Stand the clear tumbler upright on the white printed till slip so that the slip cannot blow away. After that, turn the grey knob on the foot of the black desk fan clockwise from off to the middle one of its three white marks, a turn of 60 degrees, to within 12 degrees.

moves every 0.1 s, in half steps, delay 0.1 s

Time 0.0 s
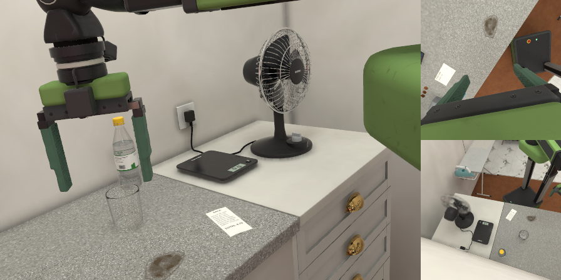C518 R456554381500600500600500503110e480487374

hold
R495500517501494504500
R488500541504488507500
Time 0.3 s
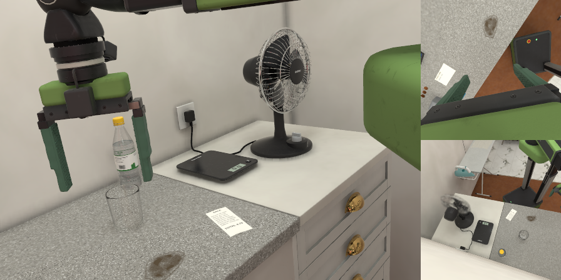C518 R455554381500600500600500503110e480487374

R477498578507478513500
R469498608511468516500
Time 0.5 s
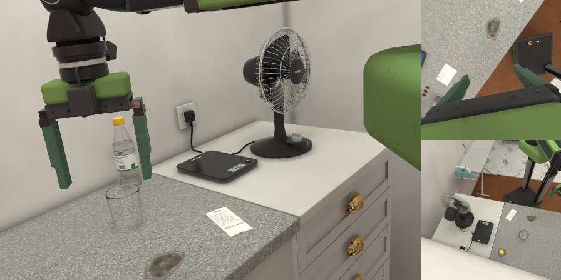C518 R454554386497600501600503508110e480487377

R462496628514462520500
R458492639516458519500
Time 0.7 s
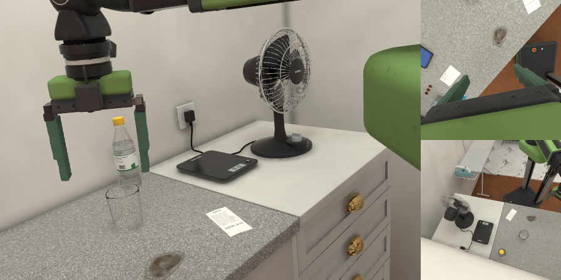C518 R451554396491600504598508519110e480487384

R457490643518456519500
R458490645520456516500
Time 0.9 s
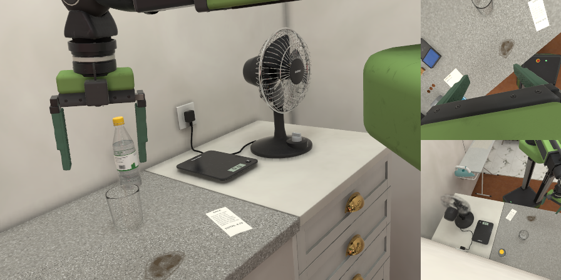C518 R448553407486599507594512531110e480487392

R458490647521456512500
R460492647520458510500
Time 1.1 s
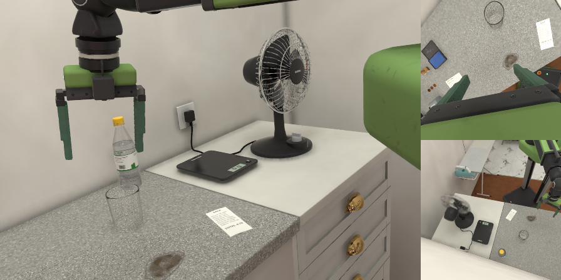C518 R445552419481598510589513543110e480487401

R460492647521458504500
R462494646520458500500
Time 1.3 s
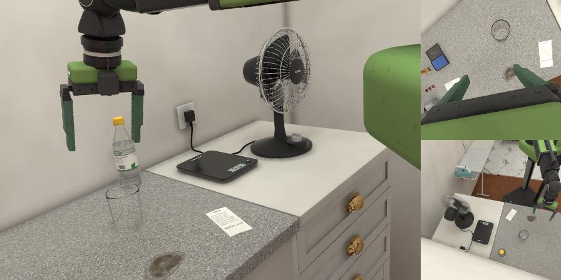C518 R442552431478597512583512554110e478487409

R462494646520458498500
R462496648520458496500
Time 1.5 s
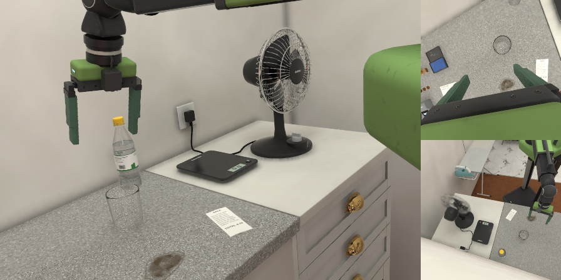C518 R439551442477596515576509564110e475487419

R465498633517462495500
R471498610513468495500
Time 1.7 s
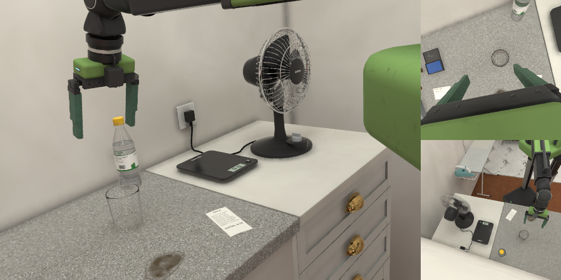C518 R436551454476596517569504573110e472487428

R480498575509478496500
R490498541
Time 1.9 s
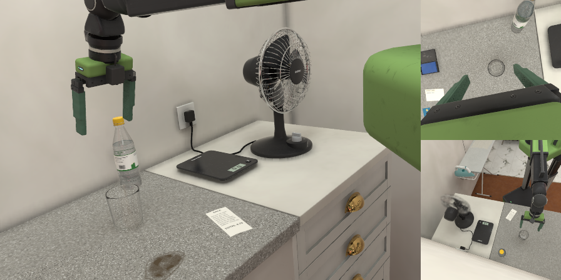C518 R434551461476596517563501578110e470487435

hold
hold
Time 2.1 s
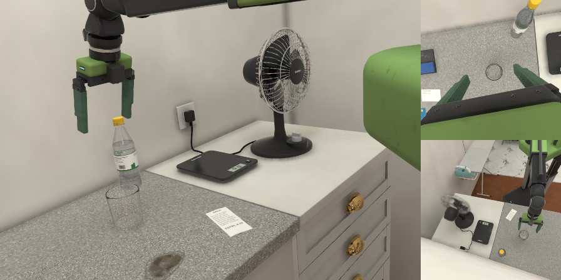C518 R434551463476595518561500579110e469487436

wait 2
R500502500
R500512500e500512498
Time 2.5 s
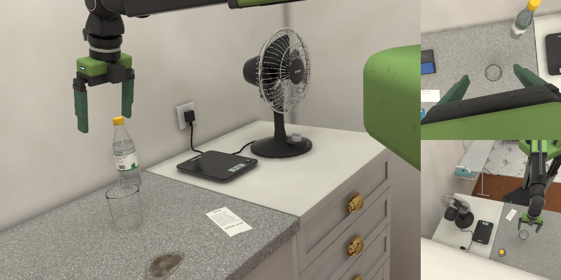C518 R434551464476595518561500579110e469487436

R500528500e500528498
R500544500e500544500
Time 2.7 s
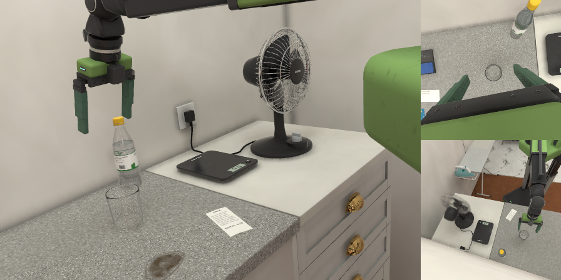C518 R434553464476595518561500579110e469489436

R500560500e496554503
R500572500e493558505
